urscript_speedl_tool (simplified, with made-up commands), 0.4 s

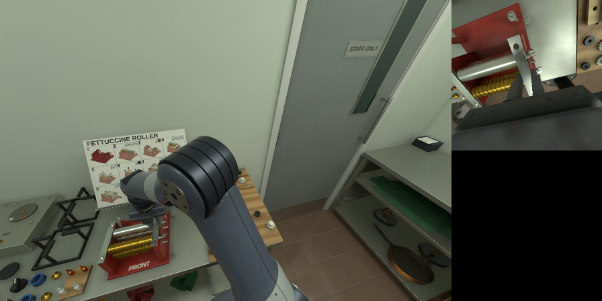R -267 594 333, 0 100 0, 97 0 26, 19. Base. Camera 749, 0 59 81, 100 0 0

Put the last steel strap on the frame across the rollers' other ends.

speedl(in_tool([0.000, 0.001, 0.024, -0.01, 0.01, -0.01]), a=5)
rq_move(231)
set_base([0.000, 0.000, 0.000])
